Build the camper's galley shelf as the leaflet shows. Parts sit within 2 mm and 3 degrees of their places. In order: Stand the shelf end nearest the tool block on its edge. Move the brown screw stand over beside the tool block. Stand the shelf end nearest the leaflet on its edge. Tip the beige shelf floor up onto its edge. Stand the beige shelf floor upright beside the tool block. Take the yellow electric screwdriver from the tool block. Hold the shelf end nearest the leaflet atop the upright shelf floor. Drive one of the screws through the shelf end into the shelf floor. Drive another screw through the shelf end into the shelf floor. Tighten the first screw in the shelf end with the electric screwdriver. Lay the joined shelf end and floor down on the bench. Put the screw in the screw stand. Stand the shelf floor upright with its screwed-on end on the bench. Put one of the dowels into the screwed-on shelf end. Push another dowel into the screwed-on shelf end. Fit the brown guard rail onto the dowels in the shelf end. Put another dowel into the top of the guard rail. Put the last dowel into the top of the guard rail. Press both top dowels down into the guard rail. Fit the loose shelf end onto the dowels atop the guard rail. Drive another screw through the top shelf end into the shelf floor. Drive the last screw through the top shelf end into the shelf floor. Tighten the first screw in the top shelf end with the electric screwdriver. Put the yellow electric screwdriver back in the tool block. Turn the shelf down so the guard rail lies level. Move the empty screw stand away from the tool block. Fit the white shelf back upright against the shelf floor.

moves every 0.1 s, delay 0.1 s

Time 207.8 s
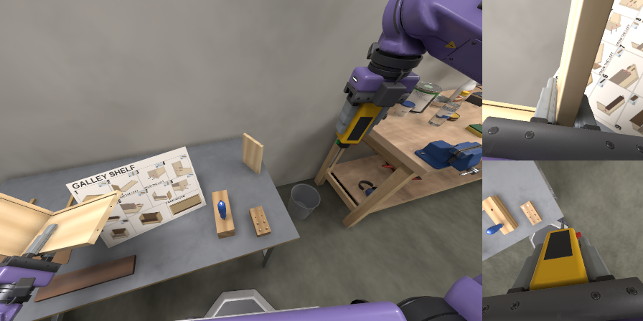C548 R568564331500600501600500496046e618539270 L377620296502497600544590502019e401585170

L549469510520514503500e481499514
L549469509520514503500e478499517
L549469508519514503500e476500522
L550469508519514503500e478506521
L551471509518513501500e480515525
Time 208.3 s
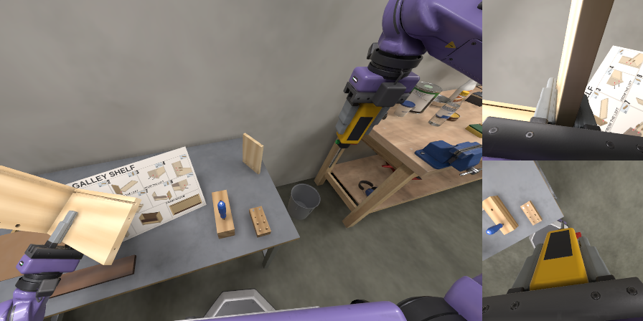C548 R568564331500600501600500496046e618539270 L398607301523469592542588520019e393585176

L554474516516510495500e480525527
L556479523511508489500e482535533
L558483529507506484500e486546538
L558485531505505481500
L558487532503504480500
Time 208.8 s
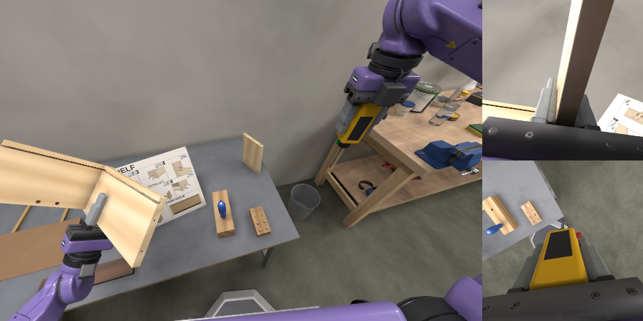C548 R568564331500600501600500496046e618539270 L421597309530447579554578532019e385597188

L557489532503504480500
L555493530501504480500e523564549
L550500525500504480500e534559541
L536515513495501481500e530541524
L521531502491498481500e522523508
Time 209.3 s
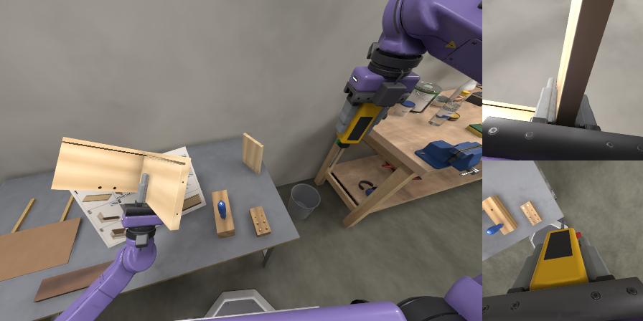C548 R568564331500600501600500496046e618539270 L444594322514437576577556532019e392625208

L510543494488496482500e513511498
L505547491487495482500e510506497
L504548491487495483500e509506497
L504549491486495483500e512507495
L504549491486495483500e512508496
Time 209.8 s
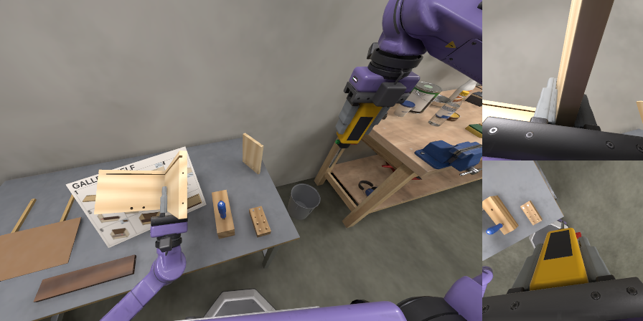C548 R568564331500600501600500496046e618539270 L449611321492450586588536530019e400632210

L504549491486495483500e512507498
L504548490487495483500e510507501
L504548490487495483500e510506502
L505549489487494483500e511507502
L505549489487494483500e508506506
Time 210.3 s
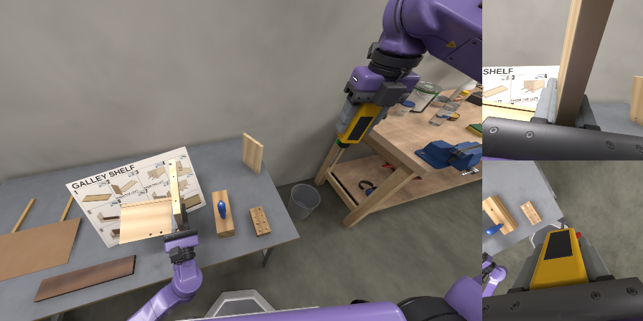C548 R568564331500600501600500496046e618539270 L451633317474474593593517531019e405636208

L506549489487494483500e504506511
L505545490488495485500e500505514
L504531493492497490500e499503511
L502514497496499496500
L500502499
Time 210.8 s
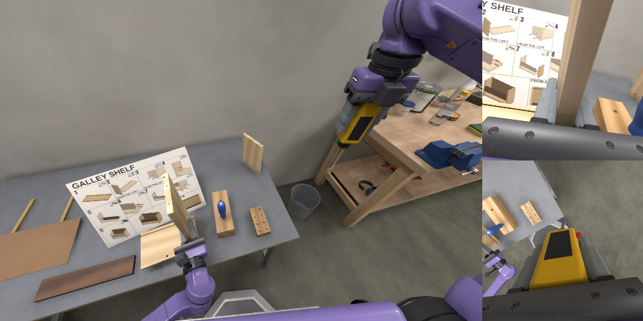C548 R568564331500600501600500496046e618539270 L453654312462500593593500538019e408638212

hold
L500498499
hold
hold
L500504499501500502500
L500512499e500502506
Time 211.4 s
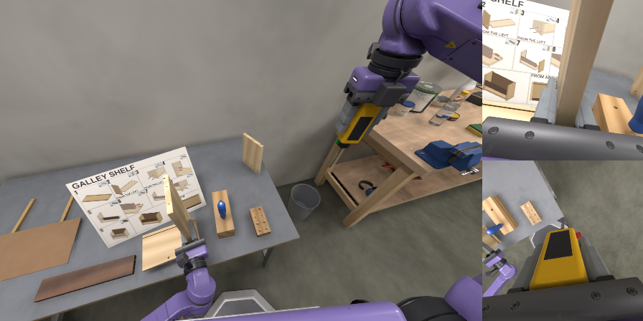C548 R568564331500600501600500496046e618539270 L453655312462501593593500538019e407638212

L500518499e500502509
L500519499500500502500e499502510
L500516499e500502509
L500513499e500502508
L500507500e500501506
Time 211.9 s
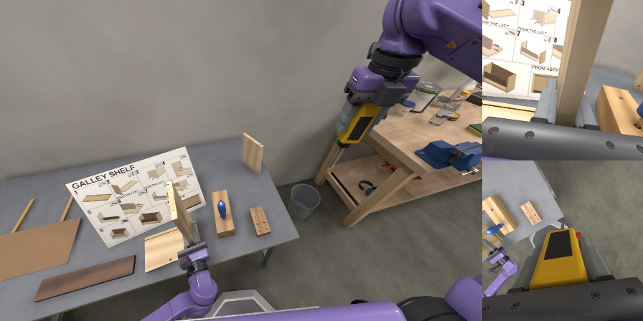C548 R568564331500600501600500496046e618539270 L453662312462500593593501538019e407639215

Le500500503
L500500499
hold
hold
L500501499500500501520
hold
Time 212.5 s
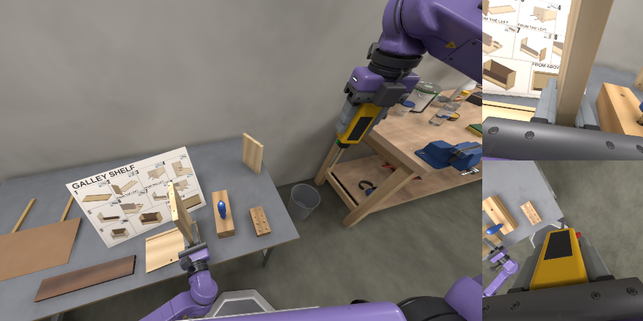C548 R568564331500600501600500496046e618539270 L453664312462500593593501538022e407639216

hold
hold
L501500498
L503499493
L506498484e501499494
L511498472e501498490
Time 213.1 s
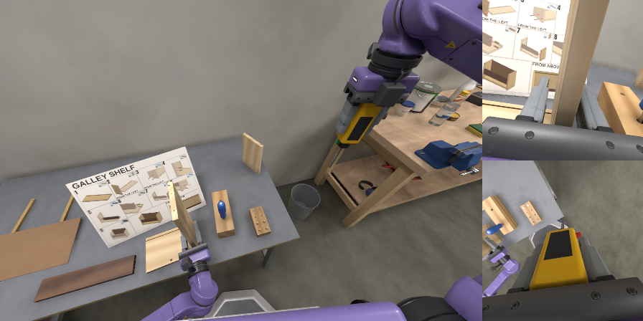C548 R568564331500600501600500496046e618539270 L453664312462500593593501538039e408639216

L515499461e502498487
L519499454e503498486
L518499455e503498489
L512499469e502499494
L506500484
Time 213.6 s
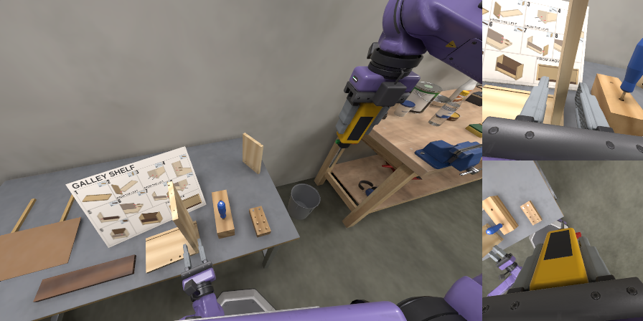C548 R568564331500600501600500496046e618539270 L460663296462500593593502538039e408638211

hold
L500500500
hold
hold
L497498498501500500497
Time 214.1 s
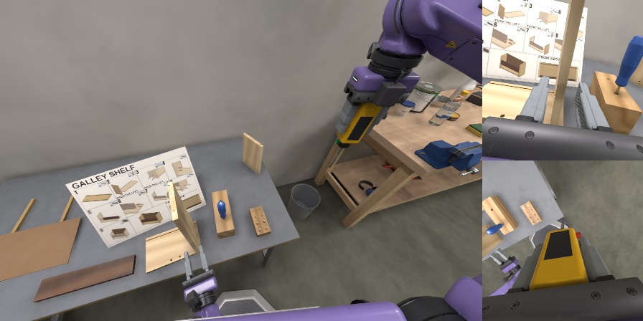C548 R568564331500600501600500496046e618539270 L461663292462500593593502538039e408638210

L482489490507503502500
L464478481513506504497
L450470477518509506500e450459488
L444467479520510507496e450452489
L442466483521510508500e454450496
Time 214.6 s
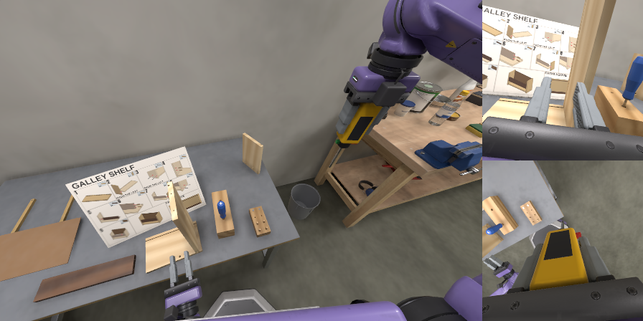C548 R568564331500600501600500496046e618539270 L449656286470484594595501531029e398630208

L442466486521510508497e457450504
L442466488521510508500e462450509
L442466488521509507497e467452513
L441466488521509507500
L441467487521509507496
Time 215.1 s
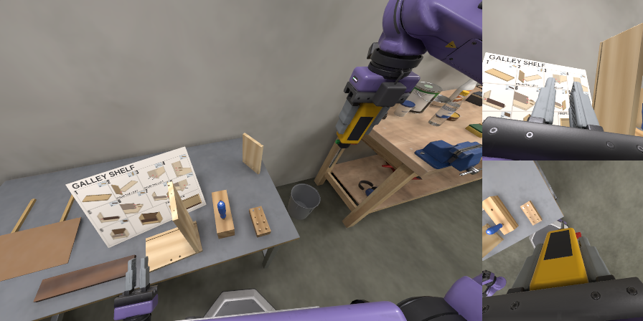C548 R568564331500600501600500496046e618539270 L424642280487454588599505517023e379608209

L442467485521510507500
L446468484520509507500
L461473489516508507500
L477479495511506506500
L489484499507504505500
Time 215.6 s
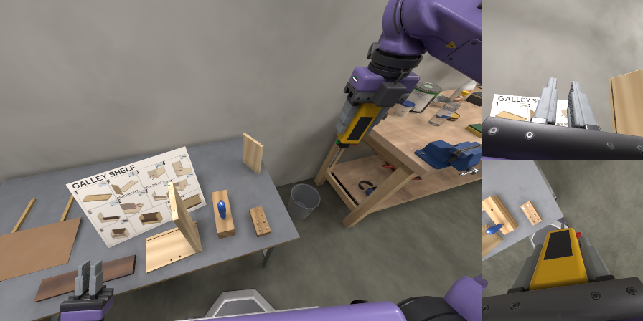C548 R568564331500600501600500496046e618539270 L403629275506432573599513504019e371590216

L493486501505503504497e496488508
L493486501505503504497e497490505
L494486502505504505500
L500486504504504506500
L507485508502504507500
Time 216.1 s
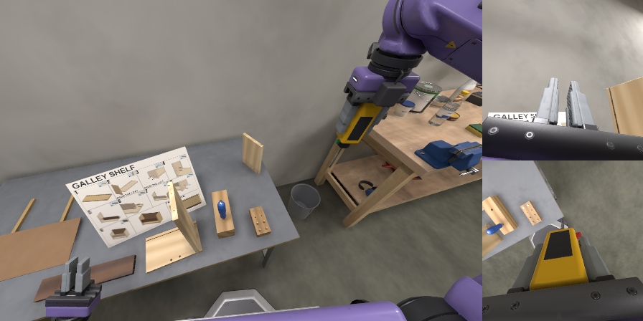C548 R568564331500600501600500496046e618539270 L399623276515428567598520499016e369584220

L511484512501504507500
L513483513501505508500
L516482515501506509500
L524477521501507513500
L533471528500509517500
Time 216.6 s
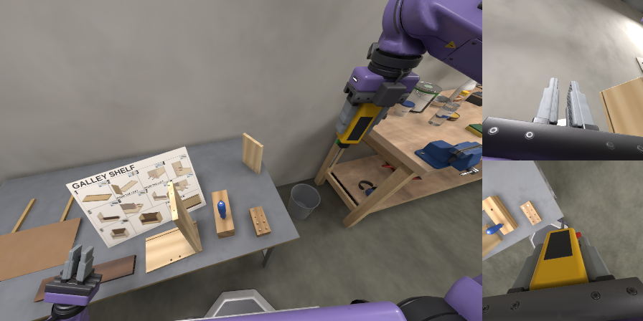C548 R568564331500600501600500496046e618539270 L405616281528429564595531493016e370580216

L539466533500510521500
L542464535499511522500
L542464535499511522500e504485489
L541465535499511521500e502489496
L540466535499511521500
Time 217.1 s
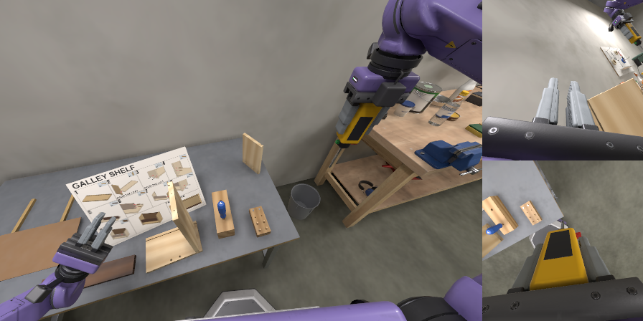C548 R568564331500600501600500496046e618539270 L422601296557442558579557479016e371573209

L540466535500511521500
L540465535500511521500
L540465534499510521500
L539465535499510521500
L538465534499510521500
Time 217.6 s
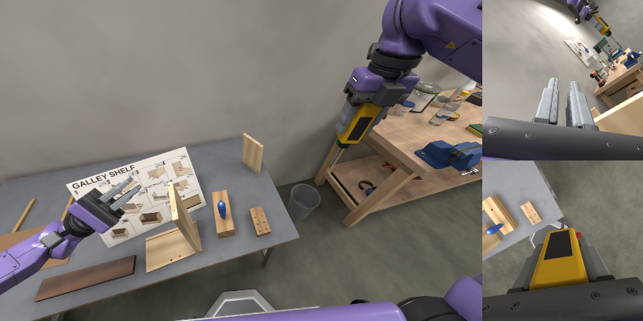C548 R568564331500600501600500496046e618539270 L439587311581464546553578468016e371572212

L538465535499511521500
L538465535499511520500
L538467534499510520500
L537470531499509520500
L538480525499508521500
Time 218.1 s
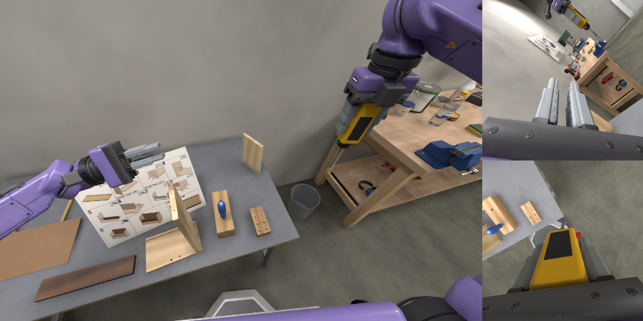C548 R568564331500600501600500496046e618539270 L456573326594492532520590461016e368576229

L539492516499508522500
L540510504498506523500
L537521495498505521500e507497532
L525520493499502515500
L512511495
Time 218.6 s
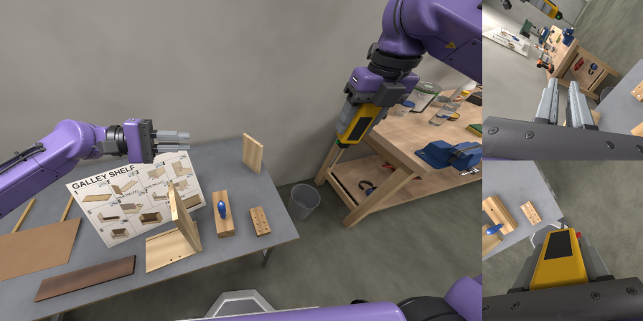C548 R568564331500600501600500496046e618539270 L472573330595523522487590459016e371575250

L503503498500500502500
hold
hold
B499500498
B490500489
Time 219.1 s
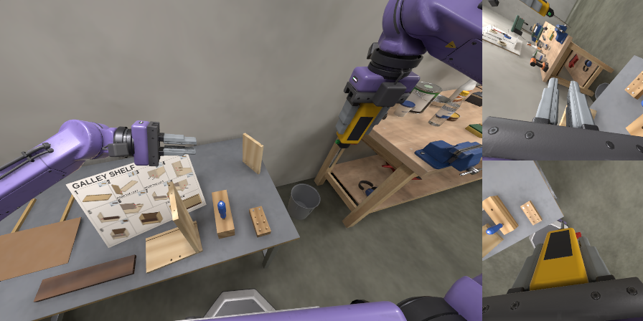C548 R568564331500600501600500496046e618539270 L474575329594527522484590459016e372575252

B475501472
R502497495 B460502454
L503496491 B449503442
L504496491 B444503438
R501498495 B446503440
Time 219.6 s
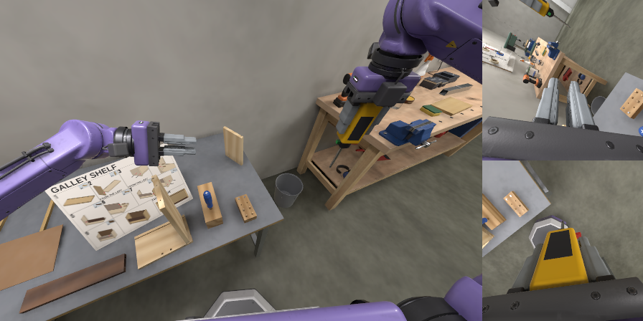C548 R568564331500600500600500495046e616539276 L474575329594527521484590459016e370575252

B455502449
B468501464
B485501483
R497501506 L497502506
R498501506 L497502505
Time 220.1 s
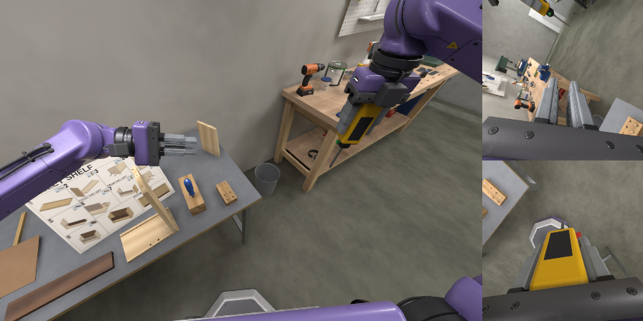C547 R568564331500600501600500496046e618539272 L474575330594527522484590459016e371576254

hold
hold
hold
R500497497
hold
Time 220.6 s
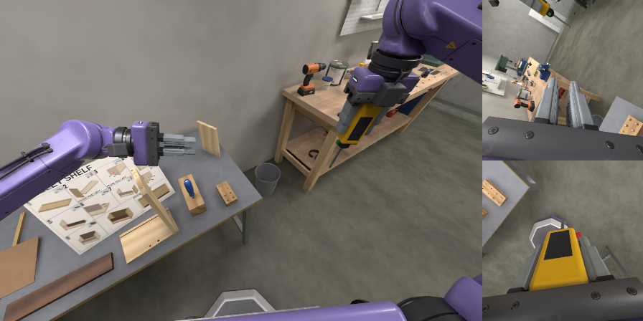C548 R568564331500600501600500496046e618539271 L474575330594527522484590459016e372575252

hold
hold
hold
hold
hold
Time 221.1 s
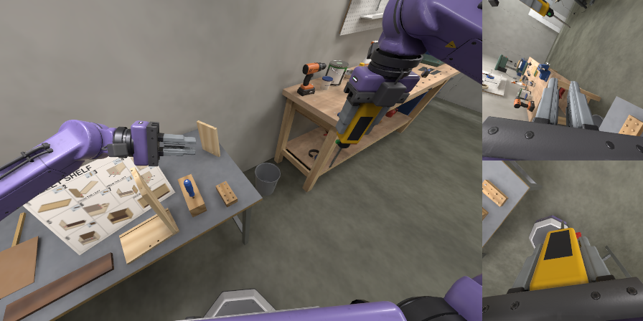C548 R568564331500600500600500496046e618539270 L474575329594527522484590459016e372575252

hold
Re500500500 Le500492499
Le500486497
Le500484497
Le500482496
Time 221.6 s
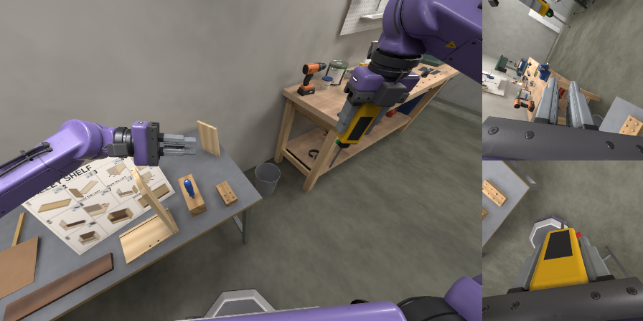C548 R568564331500600501600500496046e618539270 L474575329594527522484590459016e372573251

Le501484498
Le501482497
Le502482498
Le503480498
Le503480497
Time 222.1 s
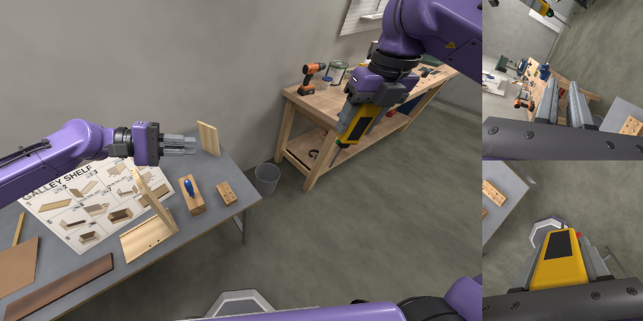C548 R568564331500600501600500496046e618539270 L474575329594527522484590459016e372566250

Le503479496
Le505478498
Le505477497
Le505479497
hold
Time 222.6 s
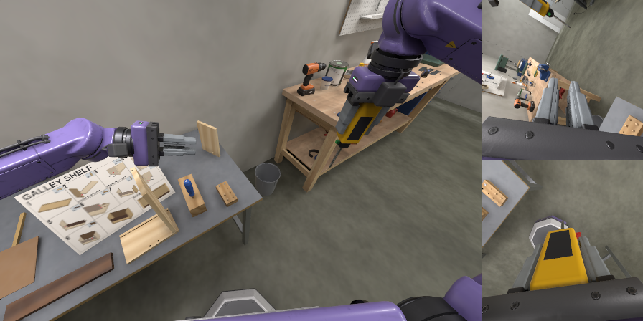C548 R568564331500600501600500496046e618539270 L474575329594527522484590459016e373557249

hold
hold
hold
L502521496501499507500
L504542493502498515500
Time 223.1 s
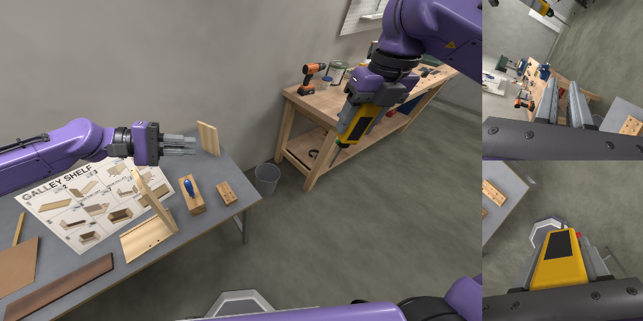C548 R568564331500600501600500496046e618539270 L474575329594527522484590459016e374554248

L508558491503498521500
L510561494503498523500
L512561500503498524500
L513560506502498524500
L512558512502499524500
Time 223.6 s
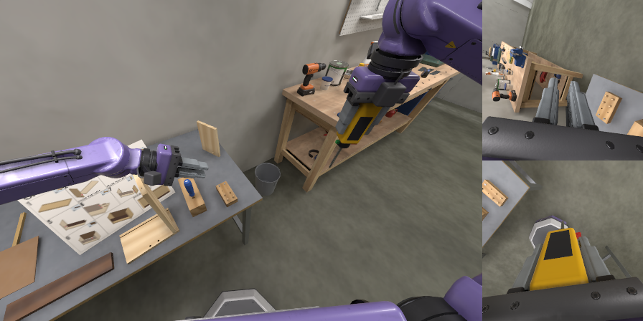C548 R568564331500600501600500496046e618539271 L478600328581553526458582461016e379546253

L510556516501500523500
L507553520501501523500
L504552521500502523500
L502551521500502524500
L502551521499502524500
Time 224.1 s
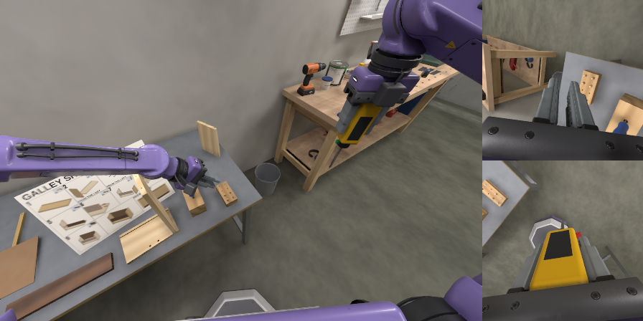C548 R568564331500600501600500496046e618539270 L481624335558577526432563463016e400532270

L503552521499502524500
L504553521498502523500
L504554522498502523500
L503555523498502523500
L502555525499503523500
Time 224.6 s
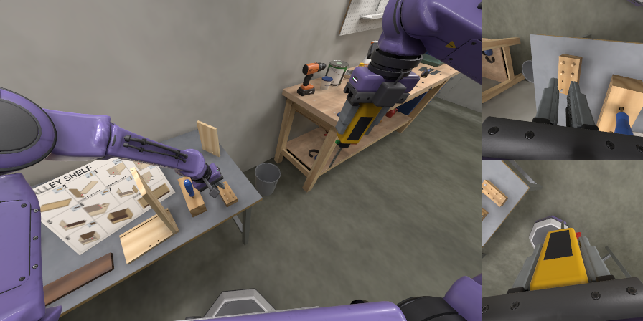C548 R568564331500600501600500496046e618539270 L482647345529593522413535465016e431531286

L502555527499504523500e568545520
L501555530500505523500e557555518
L500552530500505522500e543560516
L500536521501503515500e526544510
L500518511
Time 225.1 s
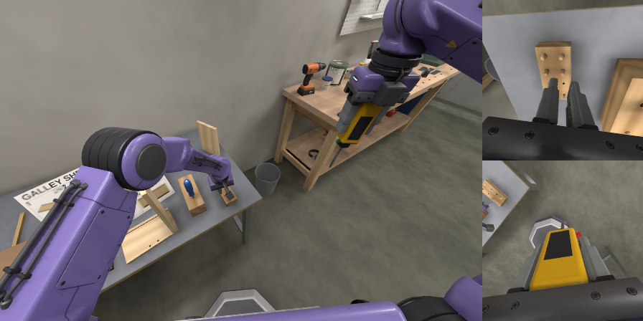C548 R568564331500600501600500496046e618539270 L482671357498598519404504471016e458551296

hold
L499499500501500501500
hold
hold
L499509501e496509504
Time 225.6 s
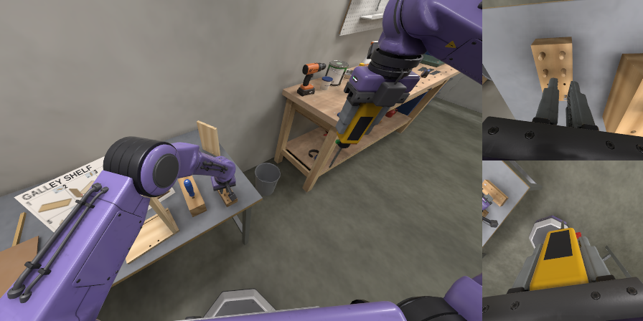C548 R568564331500600501600500496046e618539271 L483673358494598520404500471016e462557297

L499516502e492515506
L499520501
L499517501
L500514500e496515505
L500512499
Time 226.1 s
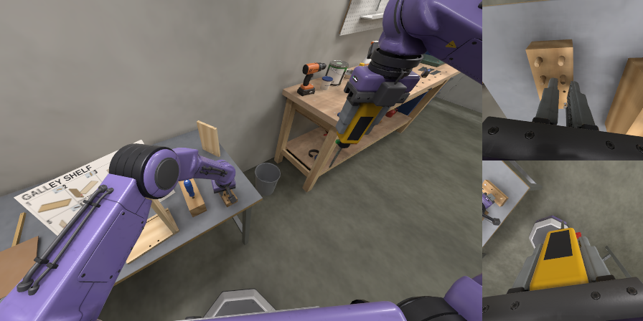C548 R568564331500600501600500496046e618539270 L482679359494598520404500471016e460562298

hold
hold
hold
L500500500
L500500500500500500484
hold
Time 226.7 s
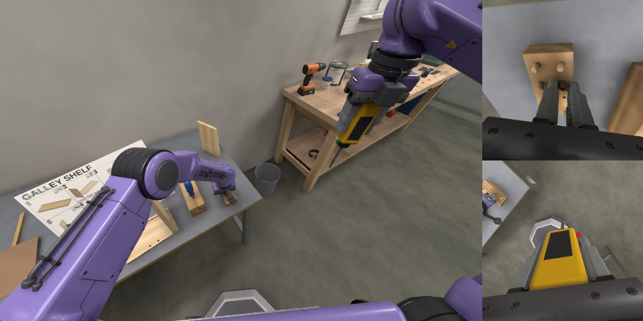C548 R568564331500600501600500496046e618539270 L482682359494598520404500471016e459565299

hold
hold
hold
hold
hold
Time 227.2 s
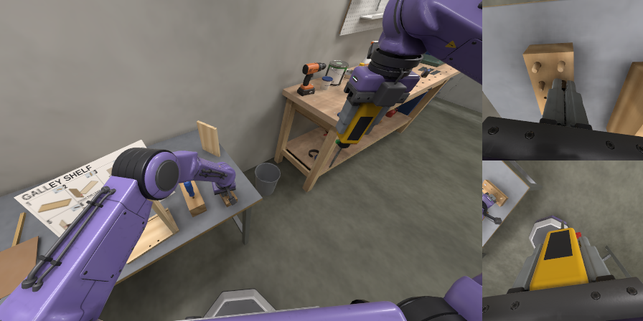C548 R568564331500600501600500496046e618539270 L482682359494598520404500471006e459565299

hold
hold
hold
hold
hold
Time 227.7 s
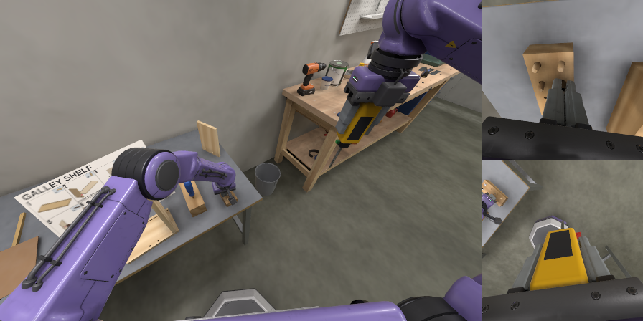C548 R568564331500600501600500496046e618539270 L482682359494598520404500471006e459565299

hold
hold
hold
hold
L500493500e495496501
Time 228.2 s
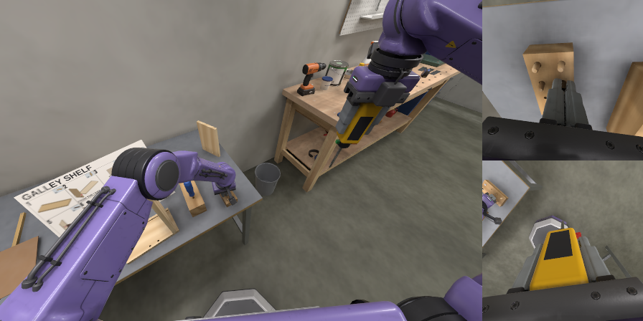C548 R568564331500600501600500496046e618539270 L482682359494598520404500471006e459565299

L500484500e490488500
L499472500
L499464497500501500500
L495458483501506500500
L490458467501511501500
